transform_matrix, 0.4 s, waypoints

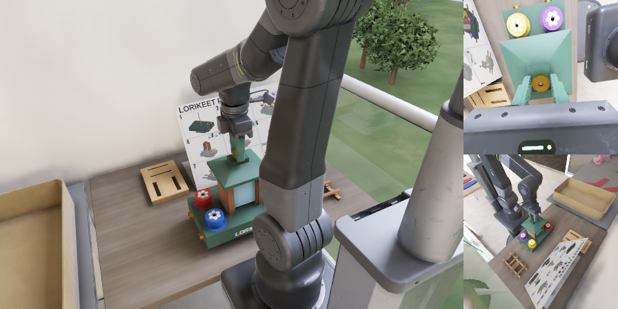R 350 -18 255, 0 0 -100, -100 8 0, 32. Base. Camera -294 258 738, 76 -31 -57, -41 -91 -6
matrix: -0.076 -0.997 -0.003 0.350 -0.997 0.076 0.001 -0.018 -0.001 0.003 -1.000 0.255; gripper: 0.032
base: 0.000 0.000 0.000

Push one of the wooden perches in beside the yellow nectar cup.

matrix: -0.072 -0.997 -0.004 0.350 -0.997 0.072 0.001 -0.019 -0.001 0.004 -1.000 0.260; gripper: 0.044
